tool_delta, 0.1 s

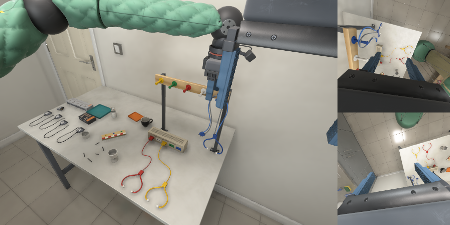R 125 112 162, 0 100 0, -84 0 55, 110. L 157 274 518, 0 100 1, -50 1 -87, 70. Camera 760, 1 58 82, 100 -1 0

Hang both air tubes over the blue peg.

R499500500500500500500 L500504499499500500500
